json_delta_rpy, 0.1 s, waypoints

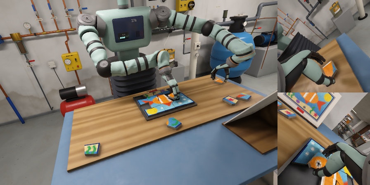R 438 104 50, 4 11 -99, 99 -15 2, 46, tips 13 9 105, 18 67 106, 3 67 106. L 388 448 38, 0 -1 -100, 94 35 0, 54, tips 13 -6 104, 18 -73 106, 4 -72 105. Base. Camera 999 -242 434, -85 24 -48, 33 94 -10

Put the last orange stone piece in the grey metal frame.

{"right": {"position": {"x": 0.2, "y": -0.5, "z": -4.2}, "rotation": {"roll": 2.7, "pitch": -0.5, "yaw": 0.5}, "grip": 0.39, "thumb": {"thumb_x": 0.0, "thumb_y": 5.8, "thumb_z": -0.2}, "index": {"index_x": -0.1, "index_y": -2.4, "index_z": -0.2}, "middle": {"middle_x": 0.1, "middle_y": -2.1, "middle_z": -0.4}}, "left": {"position": {"x": 0.3, "y": -0.2, "z": -10.5}, "rotation": {"roll": 0.4, "pitch": 0.6, "yaw": 0.6}, "grip": 0.54, "thumb": {"thumb_x": 0.0, "thumb_y": -5.0, "thumb_z": 0.0}, "index": {"index_x": 0.0, "index_y": 4.9, "index_z": 0.0}, "middle": {"middle_x": 0.0, "middle_y": 6.1, "middle_z": 0.0}}, "base": {"forward": 0.0, "left": 0.2, "turn_left": 0.0}}
